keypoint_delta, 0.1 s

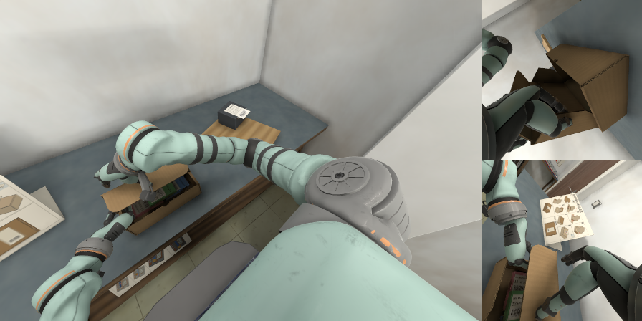R -269 385 210, -13 97 19, -99 -11 -8, 81, tips 13 -11 103, 18 87 105, 3 90 105. L -328 471 181, -62 29 73, -76 0 -65, 0, tips 14 -32 103, 17 -41 104, 5 -41 103. Base. Camera 591, 5 79 62, 100 -7 0

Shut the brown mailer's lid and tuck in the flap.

R500509501494500498503499499t500500500i500502499m500500500 L500501501501500501501500501t504471484i498522486m499507496 B500500500
